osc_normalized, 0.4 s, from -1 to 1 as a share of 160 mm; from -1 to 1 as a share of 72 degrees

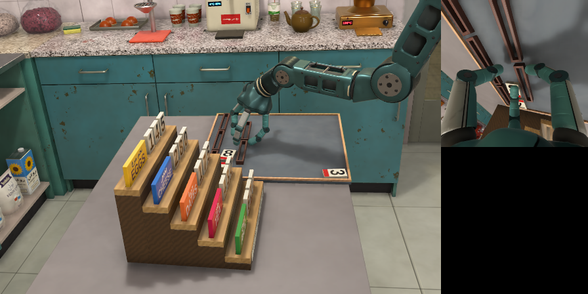R 589 -91 37, 34 16 -93, -80 57 -19, 46, tips 0 -32 152, 27 15 153, -27 15 153. Base. Camera 179 1066 644, 34 -82 -46, -93 -35 -6

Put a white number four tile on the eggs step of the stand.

[0.012, 0.003, -0.013, 0.000, 0.000, 0.000, 0.38, 0.000, 0.000, 0.000, 0.000, 0.000, 0.000, 0.000, 0.000, 0.000, 0.000, 0.000, 0.000]
